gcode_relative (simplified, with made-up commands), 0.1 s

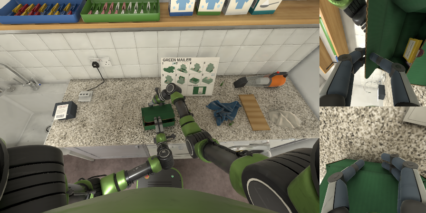R 593 29 65, 21 21 -95, 35 -93 -13, 39, tips 0 -28 145, 12 27 146, -12 28 147. L 419 14 177, 98 18 9, 9 2 -100, 0, tips 0 1 141, 12 -12 147, -12 -11 148. Base. Head 0 60. Camera 97 0 895, 50 0 -87, 0 -100 0

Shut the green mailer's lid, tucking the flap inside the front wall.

T1 G91 G1 X0.0 Y0.0 Z0.0 A0.0 B0.0 C0.0 S39.8
T1 M100 (thumb) 0.0 -1.2 1.1
T2 G91 G1 X-0.2 Y0.0 Z-0.8 A0.0 B-0.2 C-0.1 S0.0
T2 M100 (thumb) 0.0 -1.0 -0.7
T2 M100 (index) 0.0 -1.0 0.7
T2 M100 (middle) 0.0 -1.4 0.7
